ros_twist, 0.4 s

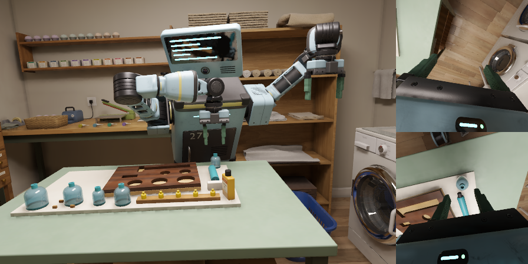R 364 -36 118, 0 0 -100, 15 99 0, 56. L 493 332 281, 0 0 -100, 0 100 0, 110. Base. Camera 1310 -259 344, -97 16 -19, 17 98 -4

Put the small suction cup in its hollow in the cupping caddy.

right_twist: {linear: {x: 0.002, y: 0.007, z: -0.067}, angular: {x: -0.01, y: 0.01, z: -0.05}}
right_gripper: {position: 0.056}
left_twist: {linear: {x: 0.000, y: 0.000, z: 0.000}, angular: {x: 0.00, y: 0.00, z: 0.00}}
left_gripper: {position: 0.110}
cmd_vel: {linear: {x: 0.000, y: 0.000}, angular: {z: 0.000}}
